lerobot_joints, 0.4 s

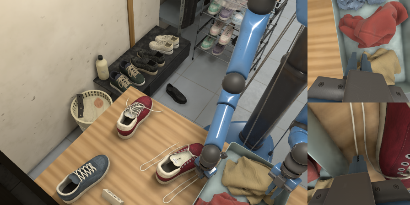R joints -33 47 31 0 -78 32, 580 107 840, 0 0 -100, 2 -100 0, 3. L joints 19 6 128 0 -110 -19, 474 351 1012, 37 13 -92, 2 -99 -13, 13. Torso joints 720. Base. Camera 1045 342 2039, -35 -47 -81, -82 57 2
{"right_j1.pos": -32.9, "right_j2.pos": 47.4, "right_j3.pos": 30.5, "right_j4.pos": 0.1, "right_j5.pos": -77.9, "right_j6.pos": 31.7, "right_grip.pos": 3, "left_j1.pos": 19.0, "left_j2.pos": 5.7, "left_j3.pos": 127.7, "left_j4.pos": 0.1, "left_j5.pos": -110.3, "left_j6.pos": -19.1, "left_grip.pos": 14, "t1.pos": 720.0, "forward.pos": 0.0, "left.pos": 0.0, "turn_left.pos": 0.0}

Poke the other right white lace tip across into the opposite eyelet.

{"right_j1.pos": -32.9, "right_j2.pos": 41.9, "right_j3.pos": 52.5, "right_j4.pos": -0.2, "right_j5.pos": -93.8, "right_j6.pos": 32.2, "right_grip.pos": 0, "left_j1.pos": 19.0, "left_j2.pos": 5.7, "left_j3.pos": 127.7, "left_j4.pos": 0.1, "left_j5.pos": -110.4, "left_j6.pos": -19.1, "left_grip.pos": 14, "t1.pos": 720.0, "forward.pos": 0.0, "left.pos": -0.1, "turn_left.pos": 0.0}
